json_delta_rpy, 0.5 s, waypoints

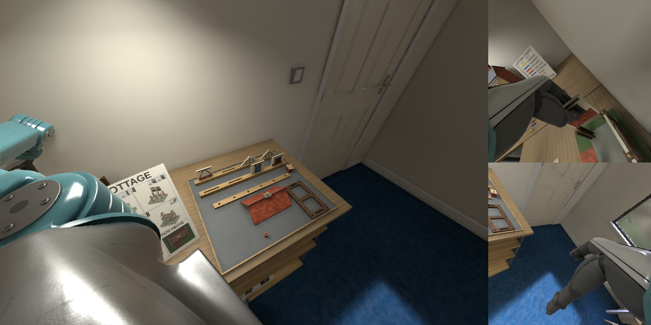R 429 -200 308, 0 0 -100, 100 0 0, 96, tips 15 -12 123, 21 106 124, 4 106 125. L -109 821 190, -8 4 -100, 97 -25 -8, 1, tips 15 -37 124, 22 -53 126, 5 -55 125. Base. Head 43 41. Camera 109 57 615, 55 51 -66, 68 -73 0

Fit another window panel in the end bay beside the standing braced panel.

{"right": {"position": {"x": -0.4, "y": 0.2, "z": 0.3}}, "left": {"position": {"x": -1.4, "y": -0.1, "z": -15.9}, "rotation": {"roll": 0.1, "pitch": 0.1, "yaw": -0.2}, "thumb": {"thumb_x": 1.5, "thumb_y": -14.2, "thumb_z": -5.0}, "index": {"index_x": -1.7, "index_y": 10.5, "index_z": -4.1}, "middle": {"middle_x": 0.1, "middle_y": 4.3, "middle_z": -2.0}}, "base": {"forward": 0.4, "left": -0.3, "turn_left": 0.0}, "head": {"pan": -0.1, "tilt": 0.0}}
